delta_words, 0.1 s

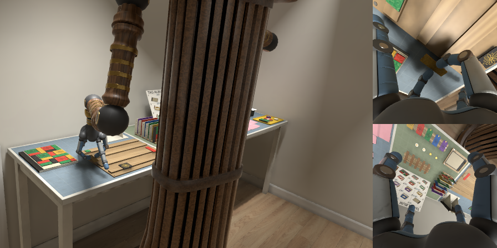R 76 223 1825, 0 100 0, -83 0 -56, 195, tips 0 -110 179, 109 0 179, 0 109 179, -109 0 179. L -395 627 1299, 0 100 0, 73 -1 69, 18, tips 0 18 163, 138 0 164, 0 -19 163, -138 0 165. Base. Camera 1470, 3 29 96, 99 -11 0

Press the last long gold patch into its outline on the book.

R tipaway 0 L left 29 up 2 near 11 cw 18 close 3t500498499i504500496m500502499r495500496 B500500500
